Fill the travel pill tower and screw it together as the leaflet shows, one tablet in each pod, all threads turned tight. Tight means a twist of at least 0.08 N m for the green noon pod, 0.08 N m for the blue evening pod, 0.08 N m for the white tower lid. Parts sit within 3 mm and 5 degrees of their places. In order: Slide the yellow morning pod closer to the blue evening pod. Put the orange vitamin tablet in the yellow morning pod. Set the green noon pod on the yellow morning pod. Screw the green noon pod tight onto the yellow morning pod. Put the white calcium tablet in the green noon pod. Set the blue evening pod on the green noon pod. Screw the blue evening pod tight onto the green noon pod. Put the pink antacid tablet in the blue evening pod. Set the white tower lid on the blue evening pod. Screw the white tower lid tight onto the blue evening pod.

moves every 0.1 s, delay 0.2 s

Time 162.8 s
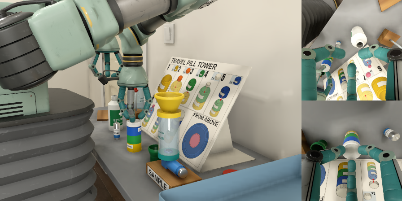C513 R487557453500600500503500600029t500477646i520511647m481511647e524472399 L462535496500600500484500599028t500522632i519489632m481489632e400467528

R499507498
R499508498500514500500
R500508498500538500500
R500508498500560501500m500501500
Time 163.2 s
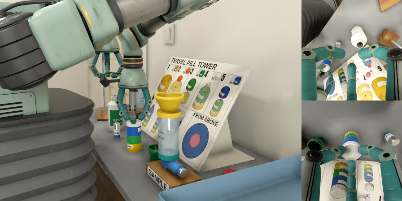C513 R487558453500600500499500600030t500477646i520511647m480511646e524473400 L462535496500600500484500599028t500522632i519489632m481489632e400467528

R500507498500573501500
R500507498500578501500
R499507498500579500500t500499501
R499507498500580500500i499499499
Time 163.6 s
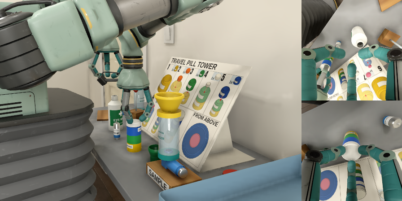C513 R487559453500600500559500581030t500478646i520512646m480511646e525475399 L462535496500600500484500599028t500522632i519489632m481489632e400467528

R499507498500580500500
R500507498500580500500t500499500i499499500m501500500
R500507498500580500500
R500507499500580500500
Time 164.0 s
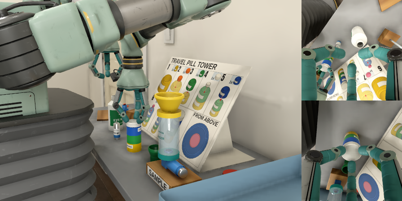C513 R487559453500600500600500505030t500478646i520512646m479512646e527479399 L462535496500600500484500599028t500522632i519489632m481489632e400467528

R499508498500580500500
R499510499500580500500
R499511498500580500500
R500513499500580501500
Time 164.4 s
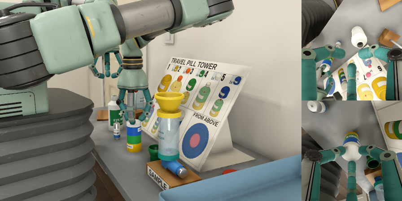C513 R487559453501600500557500418030t500478645i520512646m480512645e528483399 L462535496500600500484500599028t500522632i519489632m481489632e400467528

R500514499500580501500
R500514499500580501500
R500514498500580500500
R500514498499580500500
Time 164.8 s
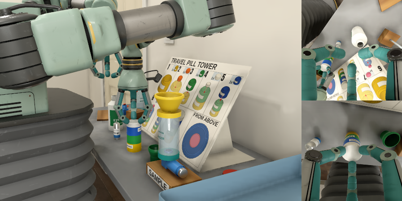C513 R487559453500600501471501404030t500478645i521512646m480513645e530489398 L462535495500600500484500599028t500522632i519489632m481489632e400467528

R500514498499580501500
R500513498499580501500
R500513498500580501500
R500513498500580500500
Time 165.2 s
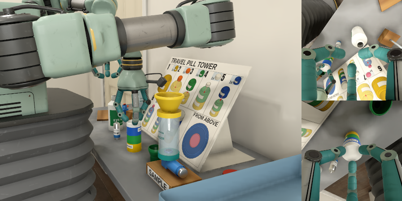C513 R487559453500600500407500462030t500478645i522511646m481513645e531495398 L462535496500600500484500599028t500522632i519489632m481489632e400467528

R500513497499580501500
R499513497499580501500
R499513497499581501500
R499513497500567501500
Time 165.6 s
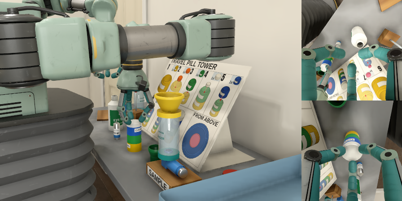C513 R487559453501600500408500538030t500478645i522511646m482513645e531503399 L462535496500600500484500599028t500522632i519489632m481489632e400467528

R500513497500544501500
hold
hold
hold
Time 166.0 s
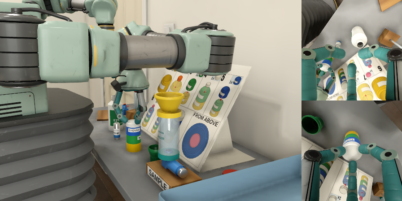C513 R487559453500600500452500588030t500478645i523510646m482513645e531508399 L462535496500600500484500599028t500522632i519489632m481489632e400467528

hold
R499511498
R499509498
R499506498
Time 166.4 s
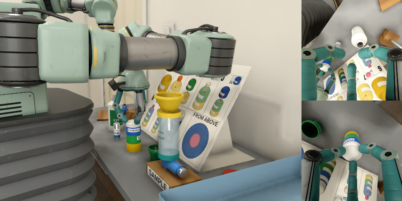C513 R487559453500600500455500589030t500478645i523510646m482514645e531508399 L462535496500600500484500599028t500522632i519489632m481489632e400467528

R499504498
R499503498
R500502498
R500501498
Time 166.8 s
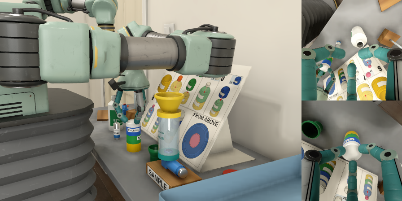C513 R487559453500600500455500589030t500478645i522510646m481513645e531508399 L462535496500600500484500599028t500522632i519489632m481489632e400467528

R500500498
R500499498t500499501i498501500m499499501
R500498498t500498501i500501500m498500501
R500496498t500497501i501502500m498500501
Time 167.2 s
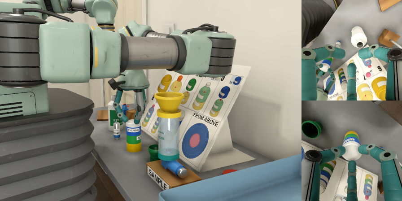C513 R487559453499600500455500589030t500477646i521511646m480512646e531508399 L462535496500600500484500599028t500522632i519489632m481489632e400467528

R500494498
R499491498
R499490499
R499489499
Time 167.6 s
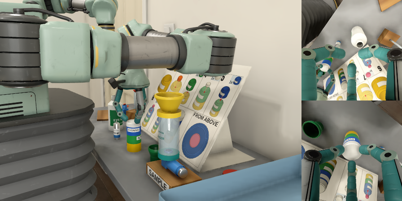C513 R487557453500600500456500590034t500475646i522513646m479512647e531507399 L462535496500600500484500599028t500522632i519489632m481489632e400467528

R499489499t500496500i504502500m496503500
R497487497t500488500i511506500m489507500
R494485494t500481500i517510500m483510500
R488477489i514508500
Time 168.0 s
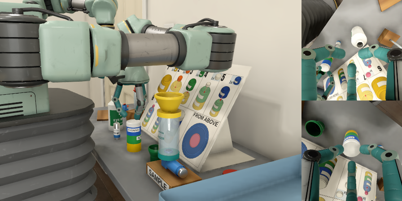C513 R486553453500600500456500590049t500467647i528516647m472516647e531504399 L462535496500600500484500599028t500522632i519489632m481489632e400467528

R483470486
R479464483
R479463483
R482469485
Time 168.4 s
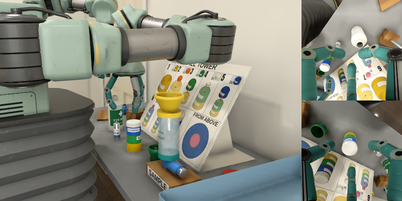C513 R482546449500600500456500590073t500455647i539523647m462522647e530499400 L462535496500600500484500599028t500522632i519489632m481489632e400467528

R487477489
R493486493
hold
hold
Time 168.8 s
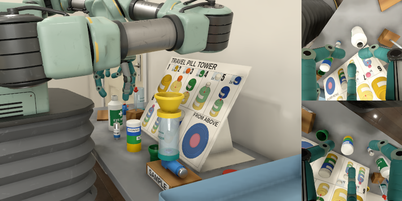C513 R477537446500600500456500590074t500455647i539523646m461523647e529494401 L462535496500600500484500599028t500522632i519489632m481489632e400467528

hold
hold
hold
hold
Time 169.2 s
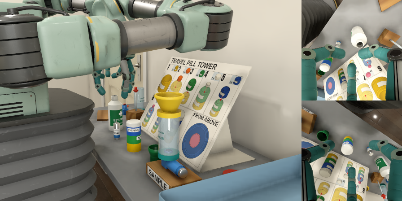C513 R477537445500600500456500590074t500455647i539523646m461523647e529493401 L462535496500600500484500599028t500522632i519489632m481489632e400467528

hold
hold
hold
hold
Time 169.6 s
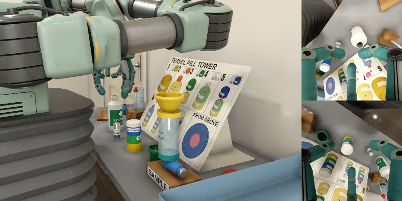C513 R477537445500600500456500590074t500455647i539523646m461523647e529493401 L462535496500600500484500599028t500522632i519489632m481489632e400467528

done
